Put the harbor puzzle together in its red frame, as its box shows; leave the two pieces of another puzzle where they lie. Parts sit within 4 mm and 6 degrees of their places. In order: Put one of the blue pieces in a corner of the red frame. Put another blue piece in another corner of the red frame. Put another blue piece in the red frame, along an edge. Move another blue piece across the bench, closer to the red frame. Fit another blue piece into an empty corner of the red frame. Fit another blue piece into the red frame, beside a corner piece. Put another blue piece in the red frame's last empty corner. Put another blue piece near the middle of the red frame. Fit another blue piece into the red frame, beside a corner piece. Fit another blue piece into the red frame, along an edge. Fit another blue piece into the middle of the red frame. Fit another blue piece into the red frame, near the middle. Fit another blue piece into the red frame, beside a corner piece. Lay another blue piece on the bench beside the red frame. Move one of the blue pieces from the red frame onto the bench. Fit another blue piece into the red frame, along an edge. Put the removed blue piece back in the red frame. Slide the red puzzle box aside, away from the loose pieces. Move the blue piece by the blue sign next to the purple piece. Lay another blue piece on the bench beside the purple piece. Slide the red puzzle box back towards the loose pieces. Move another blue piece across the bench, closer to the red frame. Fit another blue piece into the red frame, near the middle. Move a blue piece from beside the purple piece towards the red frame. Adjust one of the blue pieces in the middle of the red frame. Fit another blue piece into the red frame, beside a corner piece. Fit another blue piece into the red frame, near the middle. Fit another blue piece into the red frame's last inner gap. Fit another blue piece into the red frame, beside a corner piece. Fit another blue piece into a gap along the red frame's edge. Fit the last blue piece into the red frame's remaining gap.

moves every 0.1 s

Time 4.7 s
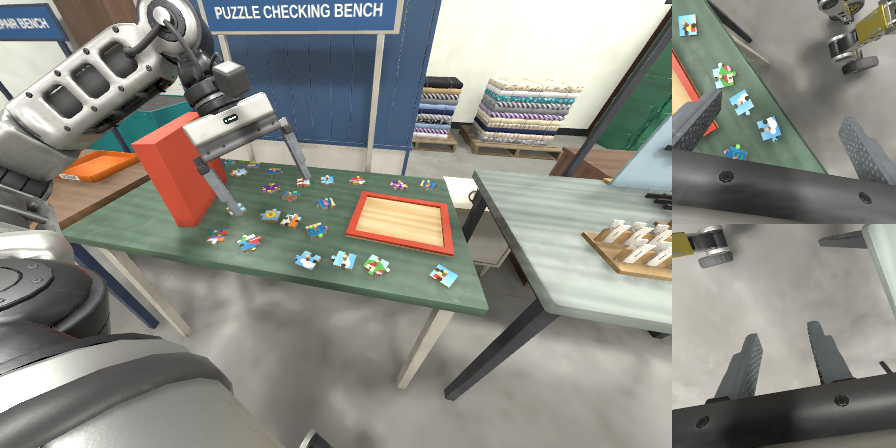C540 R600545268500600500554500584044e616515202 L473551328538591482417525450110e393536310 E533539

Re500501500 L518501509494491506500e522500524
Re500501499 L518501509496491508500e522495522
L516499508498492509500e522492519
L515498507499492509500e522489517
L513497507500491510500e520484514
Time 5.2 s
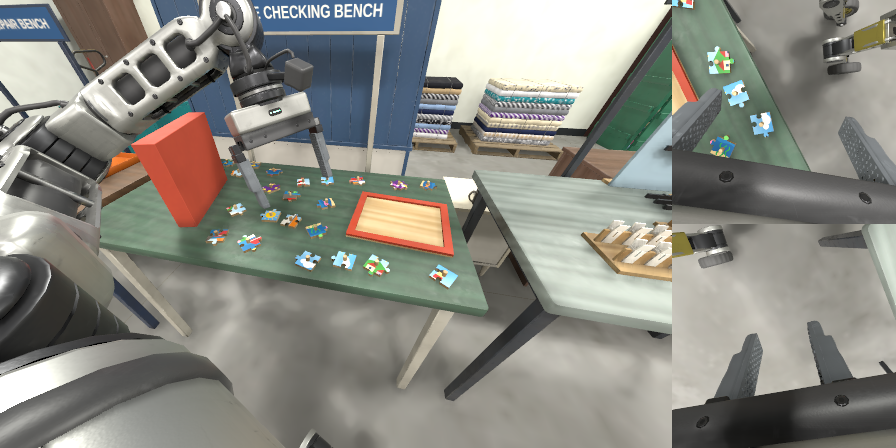C540 R600545268500600500554500584044e616515202 L481551332527595481423509437110e405533321 E533539

L512496508501491510500e519483512
L510495508503491510500e518483510
L507495508504491510500e516481507
L505494508504491509500e514480505
L504493507504491508500e512481503
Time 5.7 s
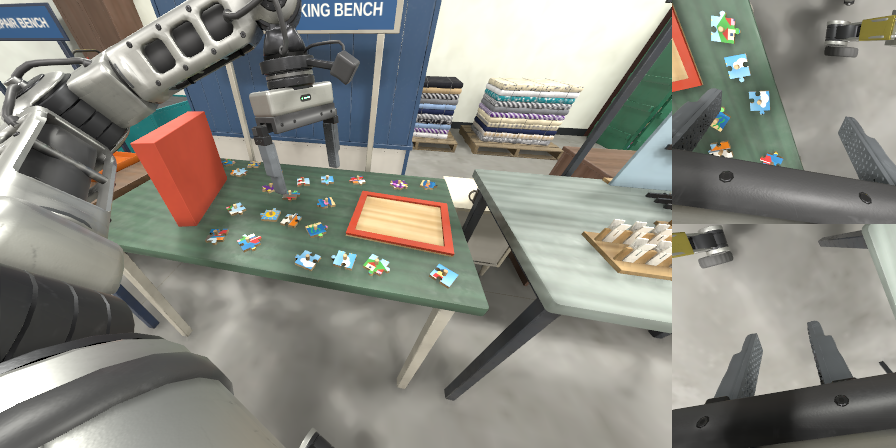C540 R600544268500600501554500584044e616515202 L486548337512599490434500425110e414523326 E533539

L503493507505492508500e511483502
L502494507505493507500e510485501
L501494506504493505500e508486500
L500495505504494504500e505489499
L500496503503496504500e504491499
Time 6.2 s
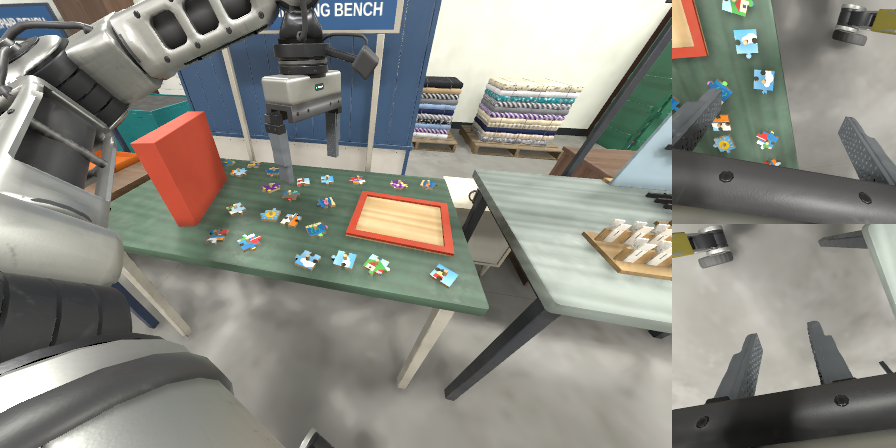C540 R600544268500600500554500584044e616515202 L486545340502600499445500417110e419515326 E533539

L500497502502497503500
hold
hold
hold
R500496500e499493500 L500496500e499496500
R500489500e499486500 L500489500e499489500
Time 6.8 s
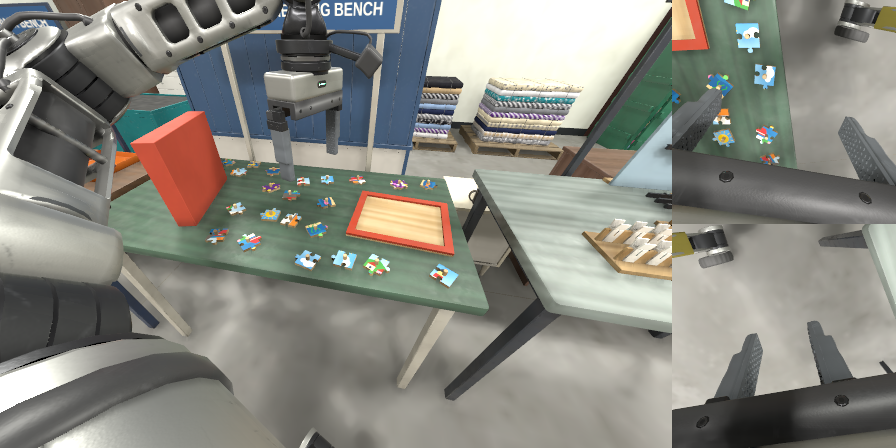C540 R600544268499600500554500584044e615515202 L486544340500600500446500416110e420513326 E533540

R500481500e500480501 L500481500e500482500
R500475500e500477501 L500475500e500477500
R500472500e499475502 L500472500e501475500
R500475500e499477501 L500475500e500477500
R500479500e500479501 L500479500e500479500
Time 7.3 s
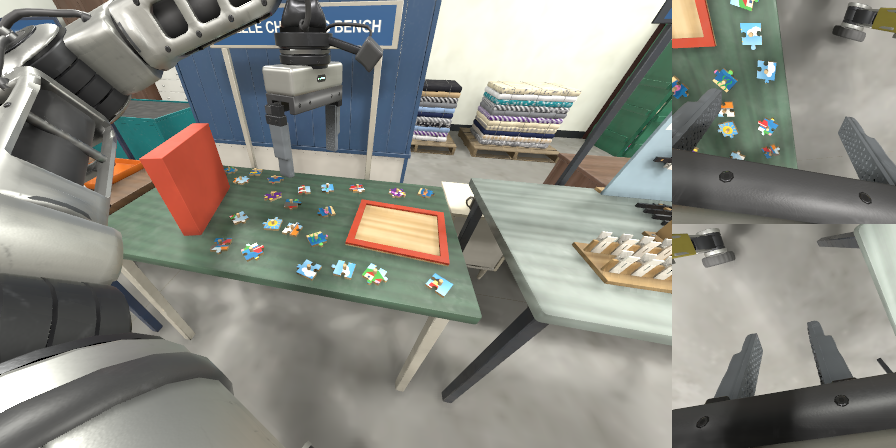C540 R600543268499600501554500584044e615513202 L486542340500600500446500416110e420512326 E533539

R500484500e500480500 L500484500e499481500
R500491500e501485499 L500491500e498486500
L500497500
R500500500
hold
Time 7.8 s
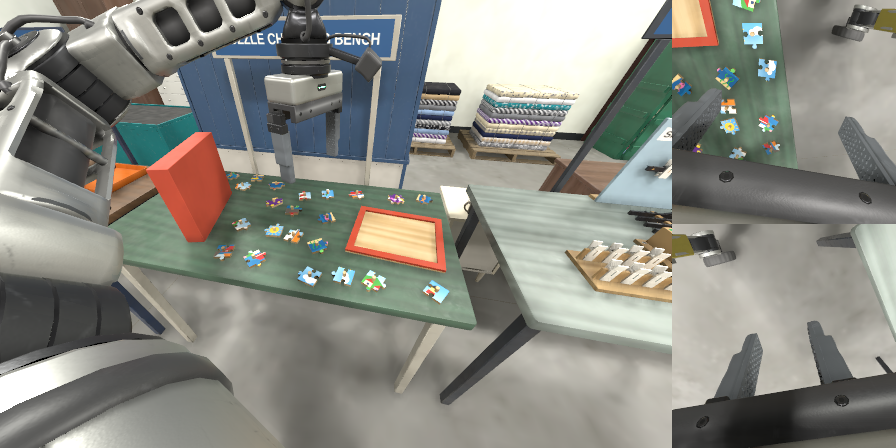C540 R600545268500600500554500584044e616515201 L486545340500600500446500416110e420514326 E533539

hold
R500499500
B500500503
B500500512
B500500525
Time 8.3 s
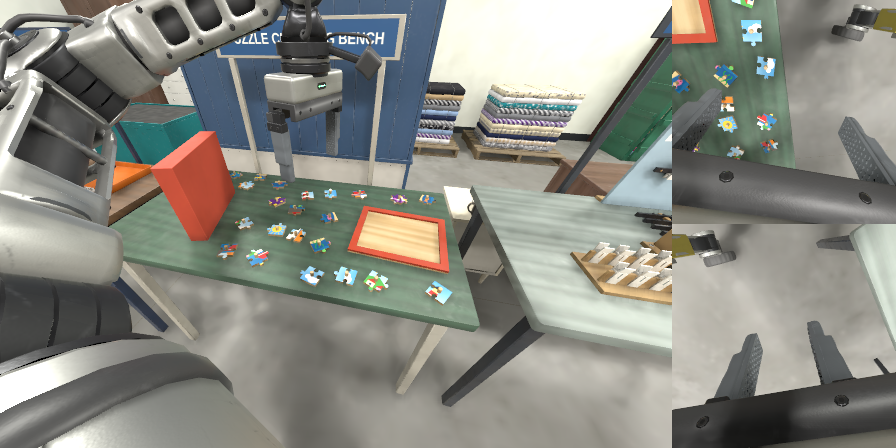C540 R600545268499600501554500584044e615515200 L486544340500600500446500416110e421514327 E533539

B500500538
R499500501 B500500549
L499500500 B500500559
L499500500 B500500567
B500500573
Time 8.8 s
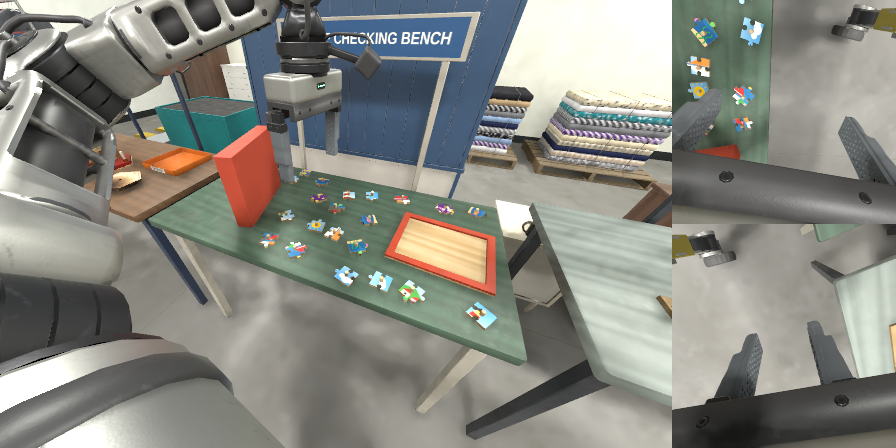C540 R600545268499600500554500584044e615515198 L486544340500600500446500416110e422514328 E533539

L499500500 B500500576
R500499501500499499500 L499500500 B500500578
B500500578
R499500500500500500500 B500500576
B500500571
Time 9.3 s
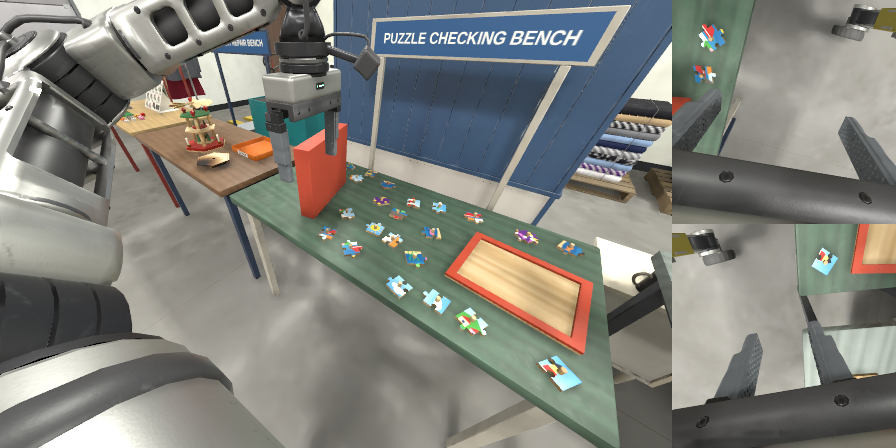C540 R600545268500600500554500584044e616514202 L486545340500600500446500416110e419514326 E533539

B500500563
B500500555
L501500500 B500500545
R501500499 B500500534
B500500521
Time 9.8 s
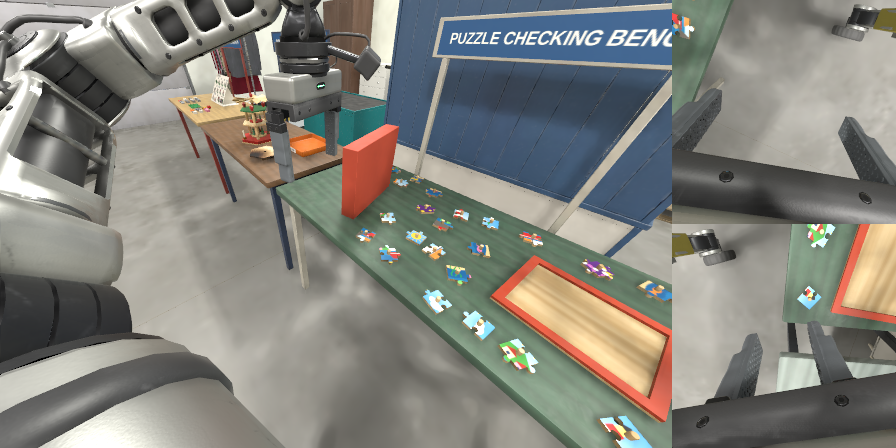C540 R600545268500600500554500584044e615514201 L486545340500600500446500416110e421514327 E533539

B501500509
R501500499 L502500500 B508500504
L502500500 B520500507
B534500513
R501501503 B547501518
